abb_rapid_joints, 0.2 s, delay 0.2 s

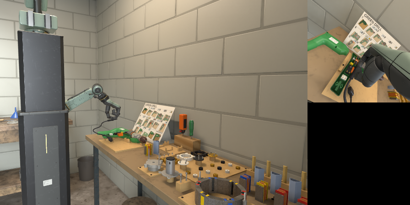R joints 111 2 117 13 -85 -18, -33 -471 162, 1 -1 -100, 0 -100 1, 0, tips 22 47 129, 25 65 131, 8 54 76, -13 51 67. Torso joints 809. Base. Camera -1504 146 431, 83 -55 -9, -55 -83 1
MoveAbsJ [111.3,2.5,117.4,13.3,-84.5,-18.2], vmax, fine, tool0;
g_MoveTo 0.0;
Set_thumb [22.5,47.0,129.1];
Set_index [24.8,64.5,131.2];
Set_middle [8.0,54.3,75.8];
Set_ring [-13.5,51.2,67.0];
Set_torso [809.1];
Set_base [0.0,0.0,0.0];

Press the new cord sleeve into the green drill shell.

MoveAbsJ [112.1,-2.8,114.8,13.0,-81.7,-21.9], vmax, fine, tool0;
Set_thumb [26.1,66.9,115.3];
Set_index [29.8,45.0,116.8];
Set_middle [8.0,53.5,76.3];
Set_ring [-13.5,51.3,67.0];
Set_base [0.1,0.0,0.0];
